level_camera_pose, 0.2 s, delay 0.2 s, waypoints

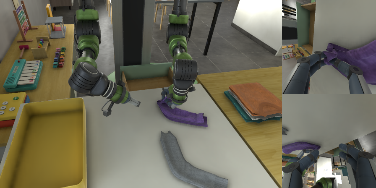R -27 529 588, 31 77 56, -88 0 48, 51, tips 0 -34 146, 12 33 147, -12 33 147. L 143 598 686, -23 77 60, 28 64 -71, 0, tips 0 6 142, 12 -8 145, -12 -9 145. Base. Camera 1416, 3 64 77, 100 -4 0
R493632397531577556412500548051t500500500i500500500m500500500 L536649422477577560528564429000t500500500i500500500m500500500 B500500500

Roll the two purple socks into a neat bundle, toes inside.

Ri500499500 L537651419487594533533535412000t500506502i500496501m500496501
